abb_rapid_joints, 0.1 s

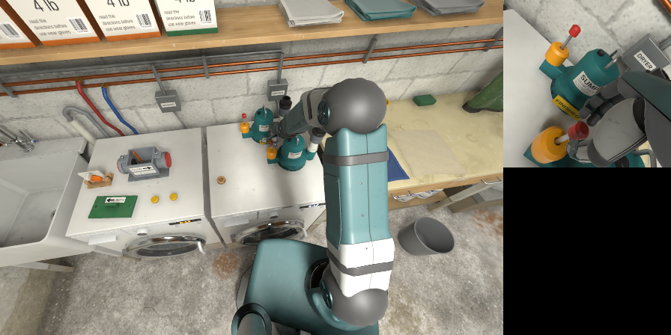R joints -23 41 105 -3 0, 599 248 172, 0 0 -100, 92 40 0, 32, tips 15 24 124, 21 71 125, 4 70 125. Torso joints 792. Base. Head 15 58. Camera 7 191 879, 51 14 -85, 26 -97 0
MoveAbsJ [-23.2,41.3,105.2,-3.5,-0.1], vmax, fine, tool0;
g_MoveTo 31.8;
Set_thumb [15.0,23.8,123.8];
Set_index [20.7,71.0,125.2];
Set_middle [4.2,70.2,125.2];
Set_torso [791.6];
Set_base [0.0,0.0,0.0];
Set_head [15.0,58.0];

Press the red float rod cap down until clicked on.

MoveAbsJ [-23.3,38.1,106.2,-1.6,0.0], vmax, fine, tool0;
g_MoveTo 33.9;
Set_thumb [14.9,20.3,124.3];
Set_index [20.7,73.4,125.2];
Set_middle [4.2,73.7,125.2];
Set_head [14.9,57.9];
